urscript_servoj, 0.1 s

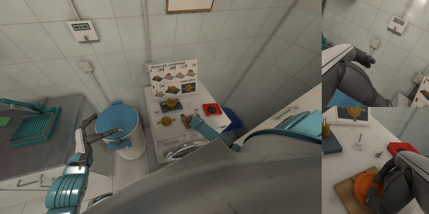R joints -10 23 -6 88 -18 -55 99, 372 -422 22, 30 9 -95, 34 -94 2, 2, tips 18 34 106, 19 58 108, 7 44 66. L joints -17 14 -23 136 -13 -36 90, 388 79 334, 54 -77 -33, -84 -54 -12, 96, tips 15 12 123, 21 -106 124, 4 -106 125. Torso joints 524. Base. Camera 86 -33 725, 56 -27 -78, -44 -90 0
servoj([-0.1705, 0.4081, -0.1016, 1.5428, -0.3110, -0.9578, 1.7214]) # right
rq_move(248) # right
set_thumb([0.018, 0.034, 0.106]) # right
set_index([0.019, 0.058, 0.108]) # right
set_middle([0.007, 0.044, 0.066]) # right
servoj([-0.3032, 0.2476, -0.4001, 2.3784, -0.2263, -0.6339, 1.5723]) # left
rq_move(0) # left
set_thumb([0.015, 0.012, 0.123]) # left
set_index([0.021, -0.106, 0.124]) # left
set_middle([0.004, -0.106, 0.125]) # left
set_torso([0.524])
set_base([0.000, 0.000, 0.0000])

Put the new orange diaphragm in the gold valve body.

servoj([-0.1487, 0.4261, -0.1007, 1.6063, -0.2647, -1.0228, 1.6666]) # right
rq_move(255) # right
set_thumb([0.018, 0.039, 0.104]) # right
set_index([0.020, 0.053, 0.105]) # right
set_middle([0.007, 0.044, 0.063]) # right
servoj([-0.3019, 0.2478, -0.3999, 2.3772, -0.2254, -0.6342, 1.5725]) # left
set_base([0.000, 0.000, -0.0001])
